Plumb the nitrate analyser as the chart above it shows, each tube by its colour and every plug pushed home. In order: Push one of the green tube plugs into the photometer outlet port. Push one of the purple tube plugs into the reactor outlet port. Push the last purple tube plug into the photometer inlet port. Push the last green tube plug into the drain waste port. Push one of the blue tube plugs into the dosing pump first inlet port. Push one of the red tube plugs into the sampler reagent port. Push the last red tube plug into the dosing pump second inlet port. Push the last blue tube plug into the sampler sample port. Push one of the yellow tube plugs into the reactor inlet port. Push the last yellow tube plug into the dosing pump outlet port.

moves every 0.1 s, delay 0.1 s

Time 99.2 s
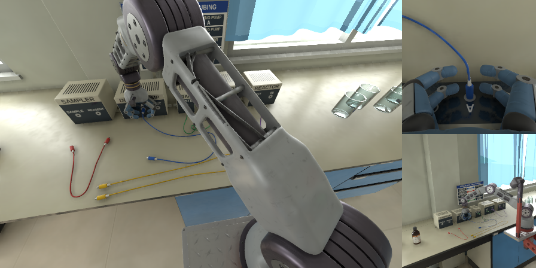C549 R432622390500600495401499485036t518474630i518526630m482526631r482474630e485521326 E491549

hold
R500492499501500500500t500502500i500498500m500498500r500502500
R501484498502500501500
R501475495504500503500t500506497i500490496m500489496r500510496
R502471493506500505500t500500499i500499500m500499500r500501500
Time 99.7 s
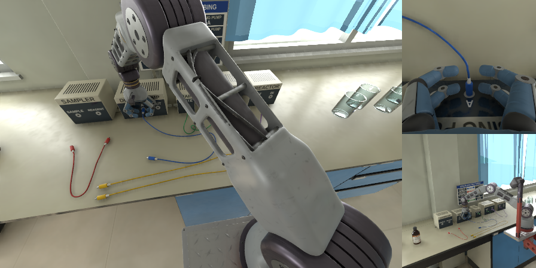C549 R432618389499600497401499485031t518477631i518524630m482524630r482476630e487516323 E491549

R502468489508500507500t500499500i500500501m500499500r500500501
R503471486508500508500t500507497i500488495m500488495r500512495
R503478486508500507500t500500501i500500501m500501501r500500501
R502485488507500506500t500499502
R501493493t500497502m500507503
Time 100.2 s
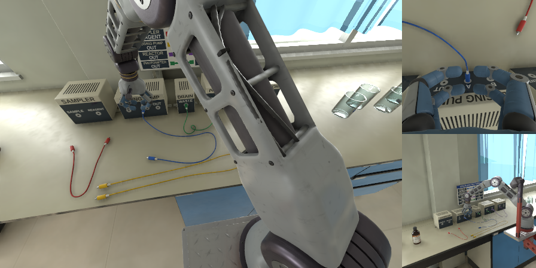C549 R433604384487598512402489484020t518480629i518517629m482516629r482484629e495498312 E491549

hold
R500501501500500500500
R500500500
hold
B500501500
B500507500
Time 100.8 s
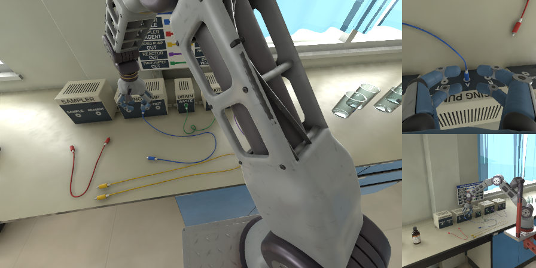C549 R433603382485598514402487484026t518479630i518521631m482521630r482479631e495497311 E491549

B500519500
B500533500
B500545500
B500555499
B500561499
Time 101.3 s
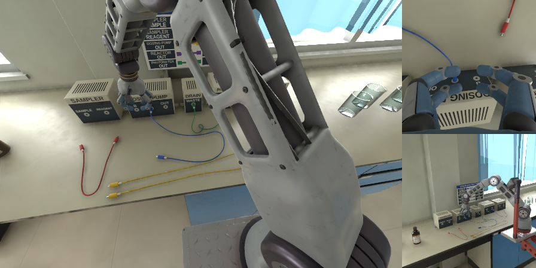C549 R433603382485598514402487484026t518479630i518521631m482521630r482479631e492497310 E491549

B499564499
B499564500
B500561500
B500554500
B500545499
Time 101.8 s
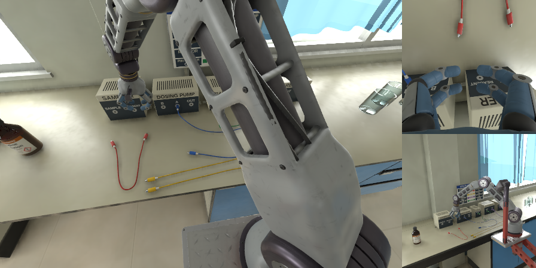C549 R433603382485598514402487484026t518479630i518521631m482521630r482479631e493497310 E491549

B500533499
B499520500
hold
hold
hold
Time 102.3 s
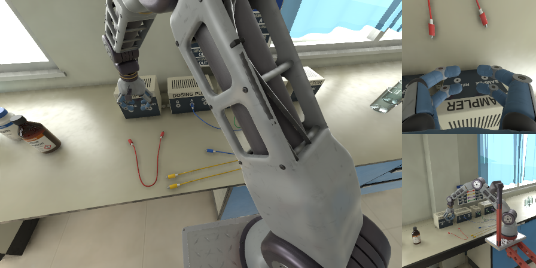C549 R433603382485598514402487484026t518479630i518521631m482521630r482479631e496497311 E491549

hold
hold
R497501494500495499500
R493502488501489498500
R488503480499483495500
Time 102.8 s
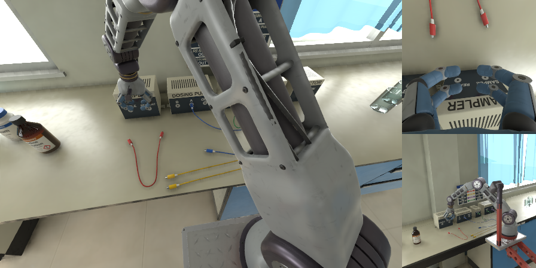C549 R432603381485598513403488479026t518479630i518521631m482521630r482479631e495497310 E491549

R484505474497478493500
R481512469495475491500
R481517469494476490500
R483525472493482491500
R486528477494489493500
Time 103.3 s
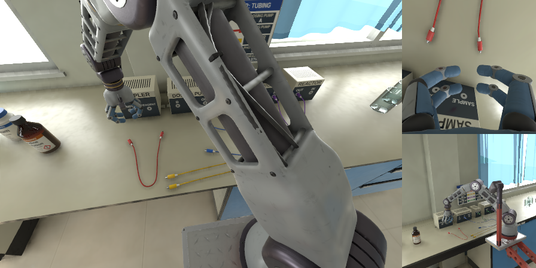C549 R423609366497600502418499443026t518479630i518521631m482521630r482479631e484503308 E491549

R490527485496495495500
R494521491497498497500
R498511495
R499504498
hold
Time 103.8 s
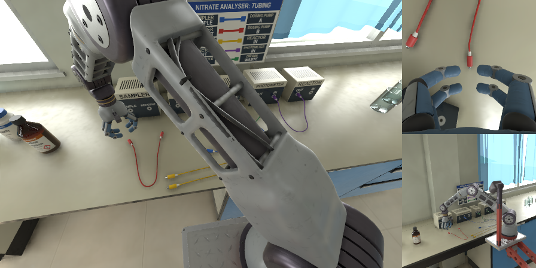C549 R420619360503600496422500437026t518479630i518521631m482521630r482479631e479510309 E491549

hold
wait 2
R501500501
R502500501
hold
hold
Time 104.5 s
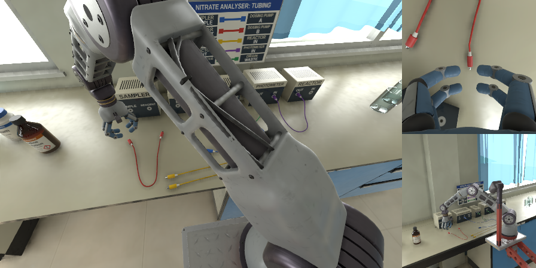C549 R420619360503600496422500437026t518479630i518521631m482521630r482479631e479509310 E491549

hold
R504505494501500499500t500503500i500497500m500497500r500503500
R507511489502500497500t500505498i500493497m500494497r500507497
R510515484502500497500t500502500i500499500m500499500r500501500
R511518484502500497500t500501500i500497499m500497499r500503499
R510517486502500497500t500506498i500490496m500490496r500510496
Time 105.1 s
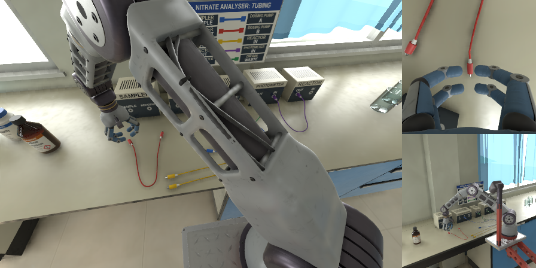C549 R423624356506600499422504438019t518482630i518517630m482518629r482483630e478508307 E491549

R507518490502500497500t500499500i500499500m500500501r500501500
R504516494t500498501i500503502r500497502
R502514497t500499502i500502503m500502503r500498503
R501512499t500504501i500497501m500497501r500503501
R501510500t500506500
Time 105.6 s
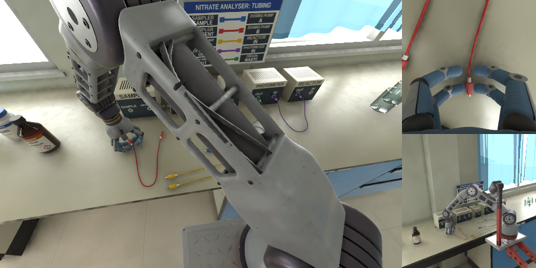C549 R426633352509600501422508438016t518483630i518515630m482516630r482485630e476510307 E491549

R500506500t500506500i500495500m500495500r500505500
Rt500504500i500495500m500501501r500499500
Rt500503500i500495500
Rt500503500i500495500
R501504500t500504500i500495500m500502502
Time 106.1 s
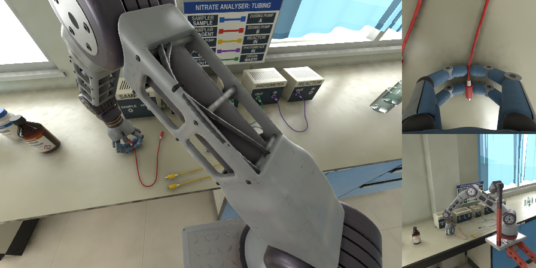C549 R426634352509600501422507438002t518490631i518509631m482513628r482486630e476511307 E491549

Rt500504500i500495500
Rt500499500i500494500
Rt500509493i500485490m500488494r500514492
Rt500518485i500473477m500475484r500527481
Rt500525478i500468465m500468473r500534470
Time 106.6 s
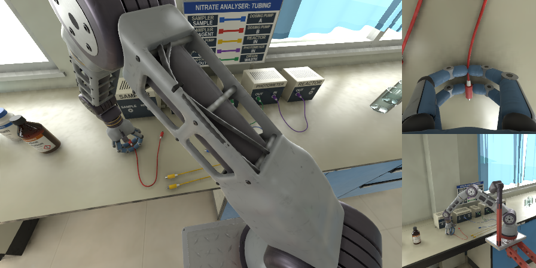C549 R426634352509600501422507438000t518492630i518505630m482512627r482487629e476511307 E491549

Rt500522481i500469468m500469475
Ri500470470r500532472
Rr500532473
R501502500t500522482
R501499500
R501494500
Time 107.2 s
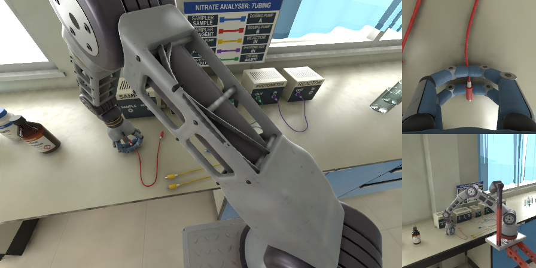C549 R426634352509600501422507438000t519495628i518504628m482512627r482489628e476511307 E491549

R500487500500500500500i500469469m500468475
R499481501499500502500t499522481
R500473501498500503500
R500467500497500503500
R500467500497500502500
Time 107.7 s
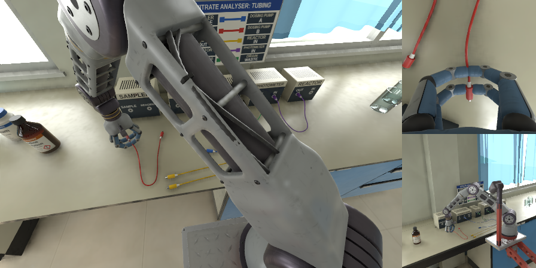C549 R426623352505600498422503438000t518495629i518504628m482511627r482489628e481504305 E491549

R500474500498500502500
R500485500
R500494500499500501500
hold
hold
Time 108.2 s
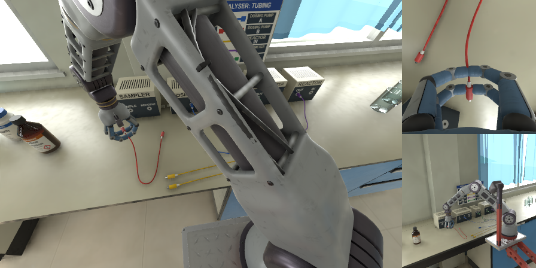C549 R426615352503600496422500437000t517495629i518504628m482511627r482489628e484501304 E491549

hold
R505501508500506500500
R512501516500512500500
R520502527500518500500
R524502533501523499500
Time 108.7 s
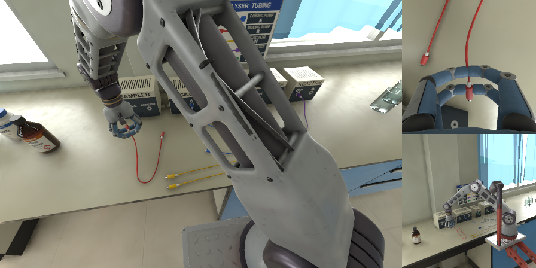C549 R431616358502600495413500450000t517495629i518504628m482511627r482489628e486501307 E491549

R526505539500525499500
R523505539500523500500
R516509538501517500500
R508511534501511500500
R502512528
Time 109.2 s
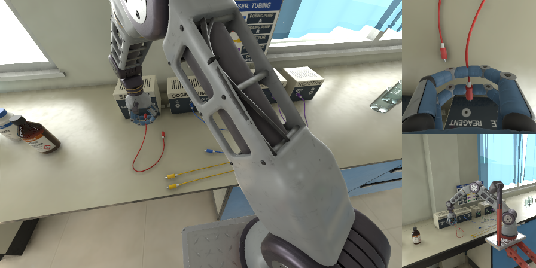C549 R441620377501600495401500483000t517495629i518504628m482511627r482489628e490508319 E491549

R499509520
R498505511
R499502504
Rt501522481
hold
hold
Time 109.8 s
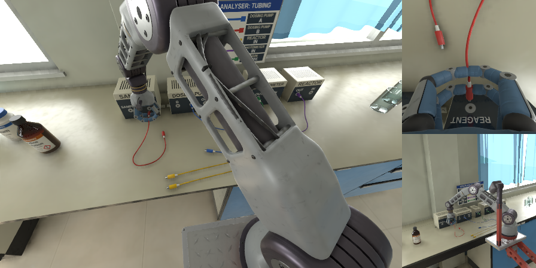C549 R440622383501600495401500484000t518495629i518504628m482511627r482489628e489512322 E491549

R500500500500501500500
R499500502
R498500505500500500500
R498501507
R498500509
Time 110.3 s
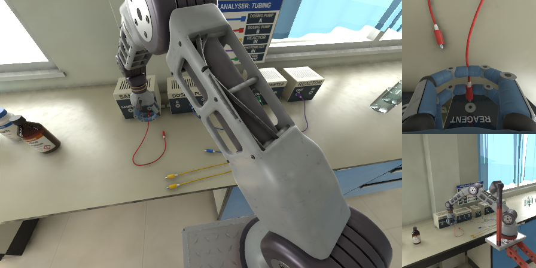C549 R440622384501600495401500485000t518495629i518504629m482511627r482489628e489513323 E491549

R498500508
R499500507
R499501505
R499500505
R499500505
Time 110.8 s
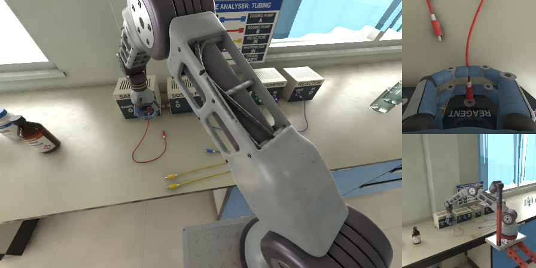C549 R439622388501600495401500485000t518495629i518504629m482511627r482489628e489516325 E491549

R499500507
R499500508
R499500509
R498499511
R498499513
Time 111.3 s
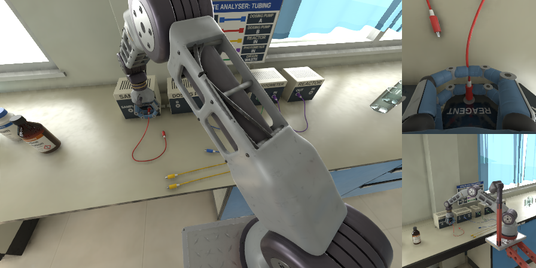C548 R439623390501600495401500485000t518495629i518504629m482511627r482489628e488518327 E491549

R498500510
R498500510
R498499508t500519484i500472474m500472479r500530477
R499499505t500505494i500488489m500486492r500515490
R500500503t500487501i500512500m500506502r500495500
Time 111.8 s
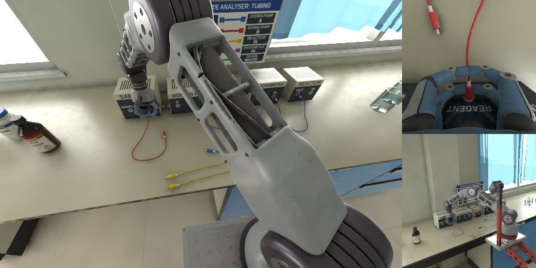C548 R439622391501600496401500485000t518495629i518504629m482511627r482488628e488518326 E491549

R500500502t500481503i500522502m500514503r500487502
Rt501480504i500525503m500516503r500486502
R501500500t501489502i500516502r500489502
Rt500497500i500505501m500504501r500496501
Rt500501499i500499500
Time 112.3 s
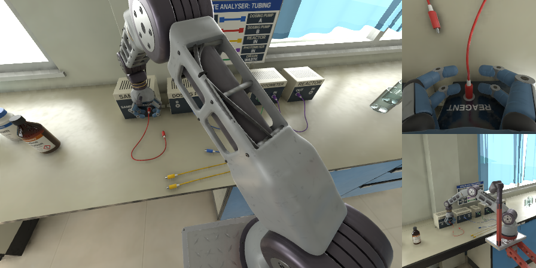C549 R439622391501600496401500485038t519473631i518527630m482526630r482474631e489517326 E491549

R500501500t500502499m500499500r500501500
hold
hold
R501491497t500503500i500497500m500497500r500503500
R502481493t500502500i500496499m500496499r500504499
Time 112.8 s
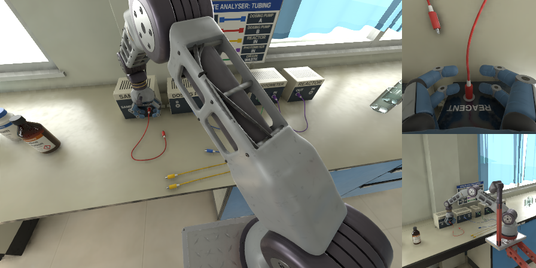C549 R439621390501600496401500485033t519475630i518525630m482525630r482475631e489517326 E491549

R502470489499500500500t500510495i500483492m500483492r500517492
R503466486t500501500i500498500m500498500r500502500
R510467481499497500500t500502499i500496499m500496499r500505499
R518474478499493500500t500497503i500506504m500506504r500494504
R526491477499490500500
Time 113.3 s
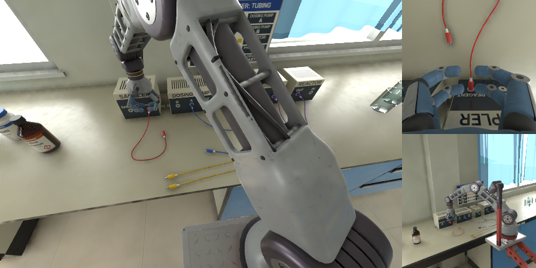C549 R443606382501600495402500480021t519480629i518517629m482518629r482483629e494503317 E491549

R531509478499488500500
R527524483499491500500
R518530488
R511529493500499499500
R507522495
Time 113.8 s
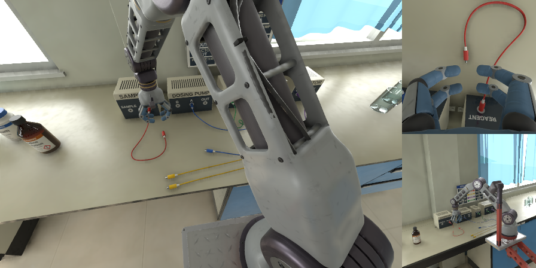C549 R455616374502600495405500468026t519479631i518521630m482521630r482479631e498499316 E491549

R503512497
R501504499
hold
hold
R502505494500500499500t500503500i500497500m500497500r500503500
R505511487501500498500t500506498i500495498m500495498r500506498
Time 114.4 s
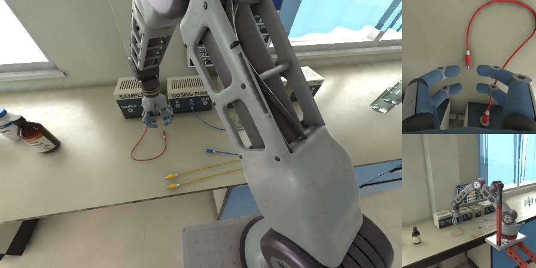C549 R456620373502600495405500468026t519479631i518521630m482521631r482479631e498500316 E491549

R507515482501500497500t500503500i500499500m500499500r500501500
R508516480501500496500t500502499i500497499m500497499r500503499
R507517483501500496500t500505497i500491496m500491496r500509496
R505517487502500497500t500499501i500500501m500500501r500499501
R503516492i500503502
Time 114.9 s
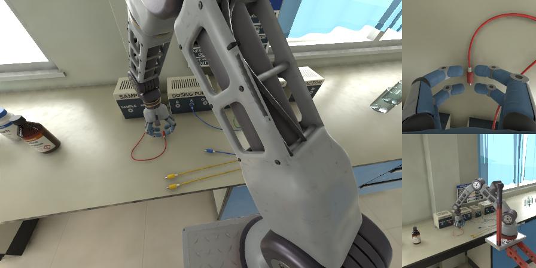C549 R459628364508600497405507469011t519486628i518513628m482513628r482487628e495500314 E491549

R501514496t500499502i500501503m500501503r500499502
R501513499t500504500i500496501m500496501r500504501
R501511500t500506500r500505500
R500506500t500505500i500495500m500495500r500505500
Rt500504500i500495500m500501501r500500499
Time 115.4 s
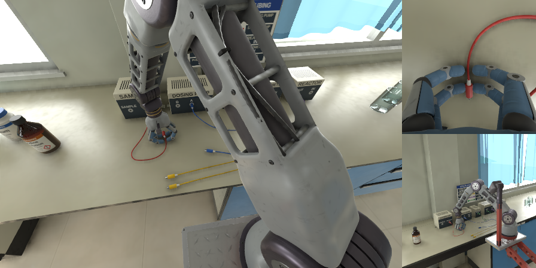C549 R460634363509600498405507469008t519488631i518512631m482513629r482486631e493502315 E491549

Rt500503500i500495500
R501504500t500504500i500495500
Rt500504500i500495500
Rt500504499i500494499m500502502
Rt500502499i500494499
Rt500509493i500485490m500488494r500514492
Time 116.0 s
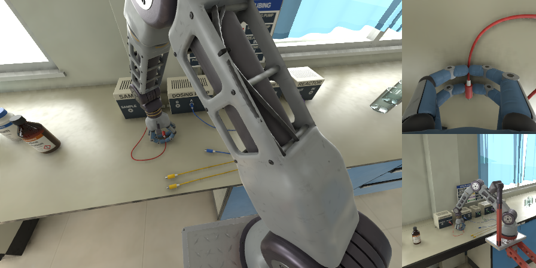C549 R459634362508600498405507469000t519492632i518507632m482513629r482485630e493502315 E491549

Rt500519484i500473476m500475483r500527480
Rt500525476i500466463m500467471r500534469
Rt499524478i500466465m500468473r500533471
Rt499523479i500466466m500469474r500532473
Rt499523481i500467468r500532474
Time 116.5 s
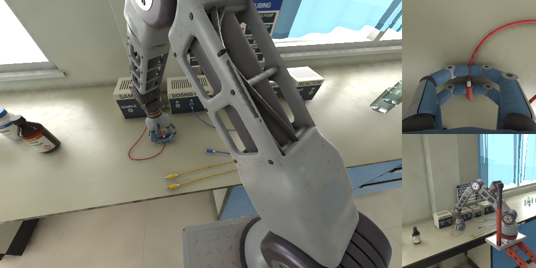C549 R460634362508600498405507468000t519494629i518506629m482511627r482489628e493502315 E491549

Rt500523481
R500498500
R500494500t500523480i500466466
R500487501499500501500t500523479i500465465m500468474
R500481501499500503500i500465464
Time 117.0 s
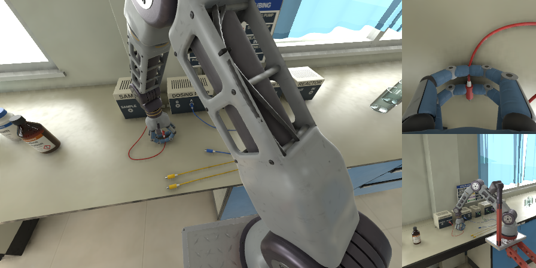C549 R460633362508600497405507468000t519495630i518507631m482511627r482489628e494501315 E491549

R500473500499500503500t499523478
R500467500499500503500r500532473
R500468500498500503500
R500473500498500503500
R499485500499500502500i500466465
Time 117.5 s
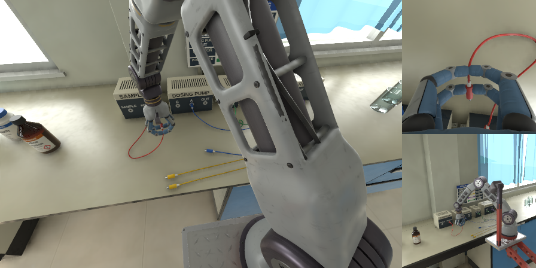C549 R460618362503600495405501468000t518494630i518506630m482511627r482489628e501493309 E491549

R500494501t500524479
hold
R500500500
hold
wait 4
R506501506500502500500
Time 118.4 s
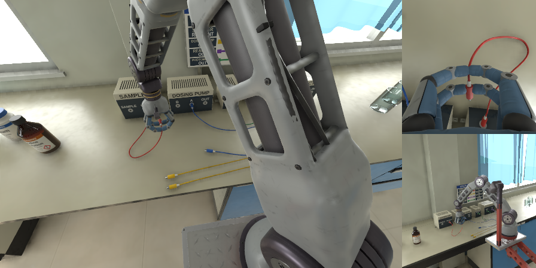C549 R459615362501600495405500468000t518494630i518506631m482511627r482489628e502492309 E491549

R512502513500503500500
R520503521500505500500
R525503527501507500500
R527505532501508500500
R524507534500508500500
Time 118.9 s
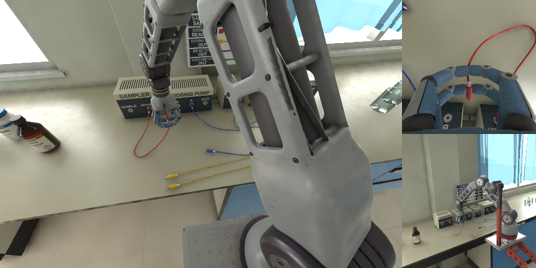C549 R469617372501600495403500477000t518494630i518506631m482511627r482489628e506494315 E491549

R517509533500506500500
R509510530501504500500
R502510524
R499509518
R499505510
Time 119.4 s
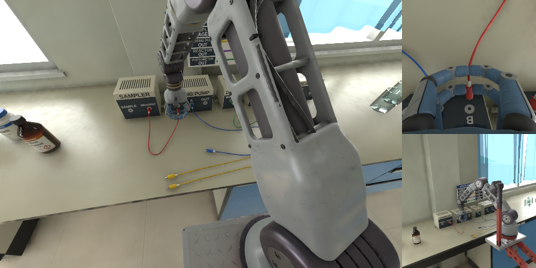C549 R475621387500600495401500485000t518494630i518506631m482511627r482489628e508502325 E491549

hold
hold
hold
R499500503
R498500507
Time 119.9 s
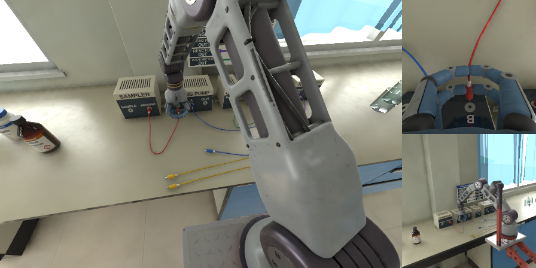C549 R475622389500600496401500484000t518494630i518506631m482511627r482489628e507503326 E491549

R498501508
R499501508
R499500507
R499500506
R499500505
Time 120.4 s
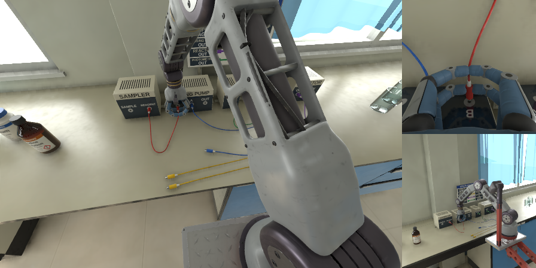C549 R474622393500600495401500484000t518494630i518506631m482511627r482489628e507505328 E491549

R500500505
R499500506
R499500508
R498500509
R498499511
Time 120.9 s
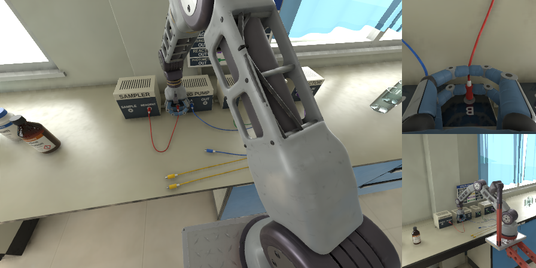C548 R474623395501600495401500485000t518494630i518506631m482511627r482489628e507507329 E491549

R497499513
R498500511
R498500511m500468474
Rt500523478r500532474
R498500508t500515486i500475477m500476484r500524484
